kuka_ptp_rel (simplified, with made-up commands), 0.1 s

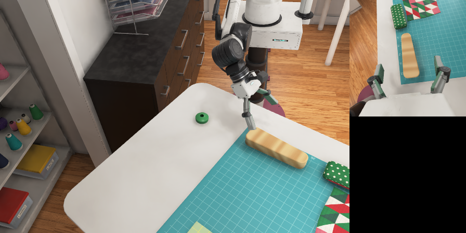R joints 8 39 139 38 79 104, 745 45 146, 28 57 -77, 90 -44 0, 126. Torso joints 387. Camera 1495 -12 900, -66 -23 -71, -24 97 -8

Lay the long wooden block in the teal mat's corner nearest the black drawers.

END
